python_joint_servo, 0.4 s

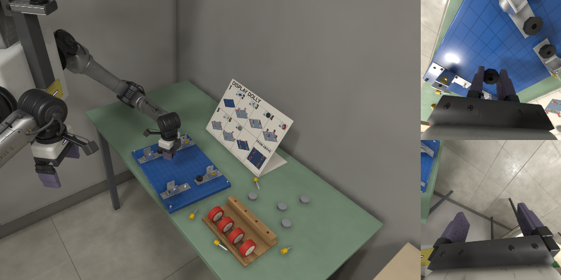R joints 97 76 -71 138 112 -106 65, 311 -323 473, 0 0 -100, 0 -100 0, 94. L joints 31 29 -48 101 42 -101 30, 466 166 105, -1 1 -100, 31 95 0, 27. Torso joints 482. Base. Camera 710 -853 1052, -5 77 -63, 99 12 6
right.servo_j([1.698, 1.334, -1.231, 2.413, 1.946, -1.852, 1.136])
right.gripper.move(0.094)
left.servo_j([0.549, 0.498, -0.839, 1.759, 0.739, -1.766, 0.528])
left.gripper.move(0.027)
torso.move(0.482)
base.move(0.000, 0.000, 0.000)

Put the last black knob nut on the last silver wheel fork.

right.servo_j([1.698, 1.335, -1.230, 2.414, 1.947, -1.851, 1.136])
left.servo_j([0.766, 0.281, -1.000, 1.402, 0.766, -1.662, 0.057])
left.gripper.move(0.000)
